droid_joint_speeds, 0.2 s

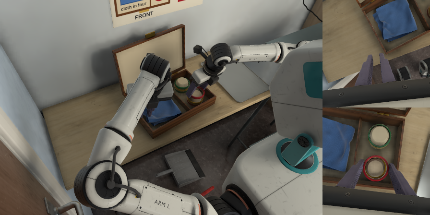R joints 108 19 -93 89 -90 86 65, 534 -42 891, 31 3 -95, 10 -100 0, 69. L joints 143 47 -116 105 -65 88 36, 453 240 993, 25 2 -97, -25 -96 -9, 19. Torso joints 199. Base. Camera -22 452 1652, 55 -32 -77, -48 -88 2

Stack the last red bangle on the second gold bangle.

[-0.13, 0.03, -0.07, 0.09, -0.12, -0.13, 0.05, 0.51, 0.00, 0.00, 0.00, 0.00, 0.00, 0.00, 0.00, 0.85, 0.000, 0.000, 0.000, 0.00]
